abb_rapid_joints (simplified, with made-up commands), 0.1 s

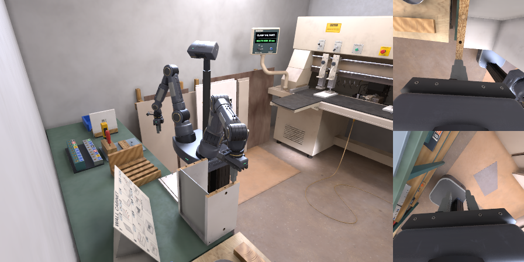R joints 64 1 -1 136 -19 26 -4, 152 -419 82, 0 0 -100, -71 -71 0, 34. L joints 32 19 -35 58 2 87 -62, 296 649 310, 0 0 -100, 2 -100 0, 0. Torso joints 577. Base. Camera 900 1266 946, -50 -75 -43, -83 56 -1
T_ROB_R: MoveAbsJ [64.0,0.7,-0.9,136.4,-19.0,26.2,-4.0], v10, fine, tool0;
T_ROB_R: g_MoveTo 33.7;
T_ROB_L: MoveAbsJ [32.0,19.3,-34.9,58.1,2.2,87.4,-62.1], v10, fine, tool0;
T_ROB_L: g_MoveTo 0.0;
Set_torso [576.9];
Set_base [0.0,0.0,0.0];

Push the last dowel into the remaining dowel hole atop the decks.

T_ROB_R: MoveAbsJ [63.9,0.4,-0.8,136.6,-19.0,26.3,-3.9], v20, fine, tool0;
T_ROB_L: MoveAbsJ [32.3,19.8,-34.8,60.1,2.3,85.4,-62.2], v80, fine, tool0;
T_ROB_L: g_MoveTo 0.3;
Set_base [-0.1,-0.1,0.0];
